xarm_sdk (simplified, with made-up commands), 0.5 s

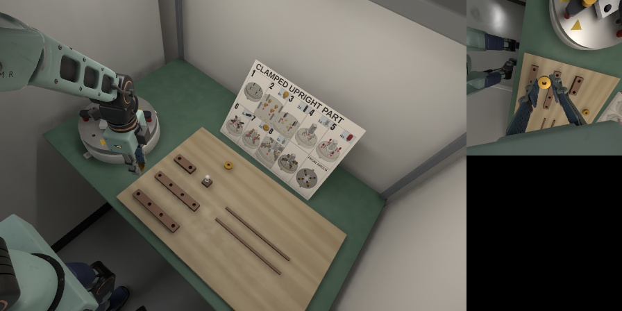R 379 105 155, 0 -1 -100, 86 51 0, 29. Base. Camera 203 -291 821, 48 27 -83, 64 -76 12
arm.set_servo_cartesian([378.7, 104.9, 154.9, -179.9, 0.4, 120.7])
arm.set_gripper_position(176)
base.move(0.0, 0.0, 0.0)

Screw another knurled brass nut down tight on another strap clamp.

arm.set_servo_cartesian([365.3, 246.0, 173.1, -179.8, -0.1, 162.8])
arm.set_gripper_position(0)
